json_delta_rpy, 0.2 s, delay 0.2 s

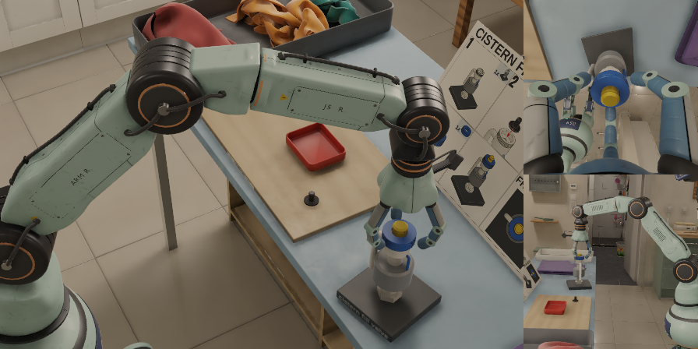R 524 -222 179, 0 0 -100, -39 -92 0, 61, tips 0 -39 146, 33 20 147, -34 19 146. Base. Camera -10 -906 1131, 28 66 -70, 91 -40 -1

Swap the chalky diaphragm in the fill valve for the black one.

{"arm": {"rotation": {"roll": 0.0, "pitch": 0.0, "yaw": 0.4}, "grip": 0.37, "thumb": {"thumb_x": 0.0, "thumb_y": 4.2, "thumb_z": 0.0}, "index": {"index_x": -3.8, "index_y": -2.9, "index_z": 0.0}, "middle": {"middle_x": 3.8, "middle_y": -1.8, "middle_z": 0.0}}}
